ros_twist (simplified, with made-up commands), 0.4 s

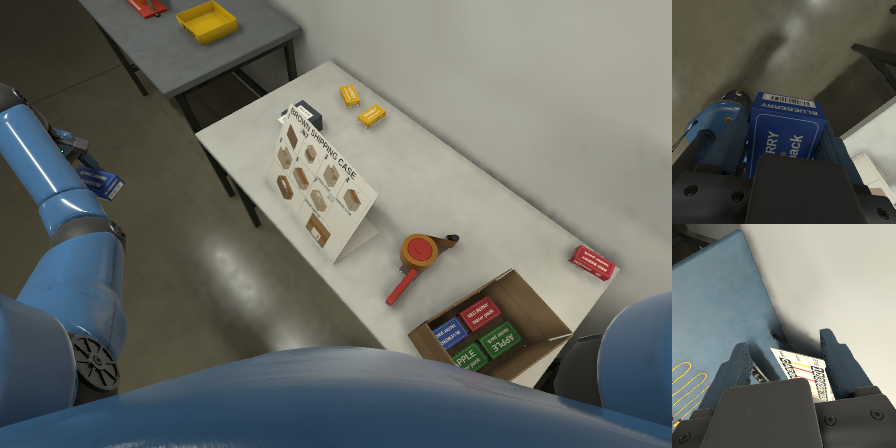R 153 -839 1336, 7 -64 -76, 46 -66 60, 70. L 545 597 1095, -1 0 -100, 95 -30 -1, 62. Base. Head 0 61. Camera 99 -5 1698, 48 0 -88, 0 -100 0

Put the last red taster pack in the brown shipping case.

right_twist: {linear: {x: 0.000, y: 0.001, z: 0.001}, angular: {x: 0.00, y: 0.00, z: 0.00}}
right_gripper: {position: 0.070}
left_twist: {linear: {x: 0.000, y: 0.000, z: 0.000}, angular: {x: 0.00, y: 0.00, z: 0.00}}
left_gripper: {position: 0.046}
cmd_vel: {linear: {x: 0.020, y: -0.023}, angular: {z: 0.105}}
head: {pan: 0.00, tilt: 0.00}
